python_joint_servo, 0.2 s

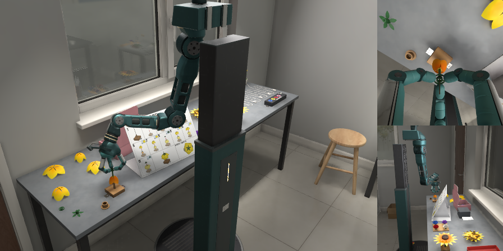R joints -63 7 95 25 -70 140, 218 371 126, 0 0 -100, 20 -98 0, 18, tips 0 -18 136, 15 8 136, -15 8 136. Torso joints 790. Base. Camera -907 972 996, 64 -62 -46, -70 -72 0
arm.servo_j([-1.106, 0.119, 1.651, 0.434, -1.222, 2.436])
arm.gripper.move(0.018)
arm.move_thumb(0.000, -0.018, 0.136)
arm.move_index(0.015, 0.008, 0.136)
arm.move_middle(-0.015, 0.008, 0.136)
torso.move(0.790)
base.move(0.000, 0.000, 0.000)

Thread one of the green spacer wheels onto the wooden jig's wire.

arm.servo_j([-1.106, 0.116, 1.591, 0.446, -1.163, 2.405])
arm.gripper.move(0.003)
arm.move_thumb(0.000, -0.016, 0.135)
arm.move_index(0.013, 0.004, 0.134)
arm.move_middle(-0.013, 0.004, 0.134)
